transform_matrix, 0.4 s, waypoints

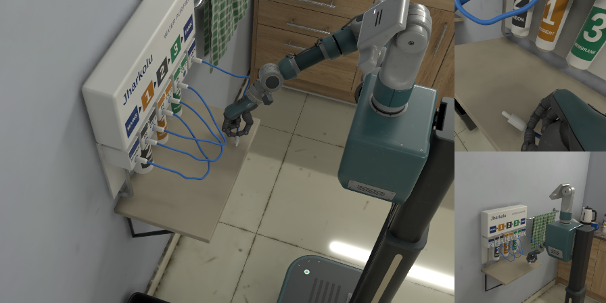R 449 -206 23, -14 36 -92, 93 37 0, 0, tips 18 39 107, 19 53 109, 6 44 63, -10 41 56, -22 42 51. Camera 102 870 1436, 20 -57 -80, -94 -34 1
matrix: -0.345 0.928 -0.140 0.449 0.857 0.372 0.357 -0.206 0.384 0.003 -0.924 0.023; gripper: 0.000; thumb: 0.018 0.039 0.107; index: 0.019 0.053 0.109; middle: 0.006 0.044 0.063; ring: -0.010 0.041 0.056; little: -0.022 0.042 0.051

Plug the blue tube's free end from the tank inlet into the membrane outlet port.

matrix: -0.349 0.926 -0.142 0.449 0.858 0.376 0.349 -0.206 0.377 0.000 -0.926 0.022; thumb: 0.020 0.055 0.096; index: 0.023 0.037 0.097; middle: 0.006 0.045 0.062; ring: -0.011 0.043 0.056; little: -0.021 0.042 0.051
